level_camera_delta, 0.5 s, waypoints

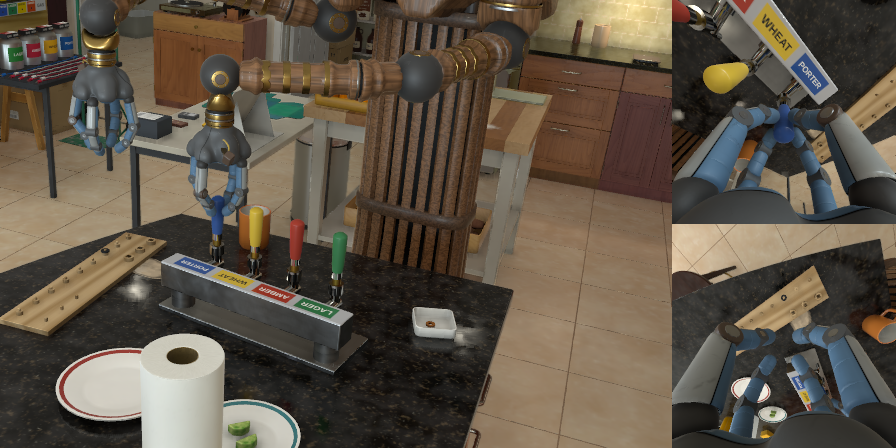R -476 558 1644, 0 100 1, 99 0 -12, 41, tips 0 -31 179, 30 0 179, 0 30 178, -31 0 179. L -204 634 1517, 0 100 0, -46 0 -89, 26, tips 0 22 179, 21 -1 180, 0 -24 179, -23 0 180. Base. Camera 860, 3 40 92, 100 -8 0

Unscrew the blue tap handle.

R499500500500500500501i500500500m501500500r499500499 L500501500500494500481t500485492i481501487m500524488r523500488 B500500500
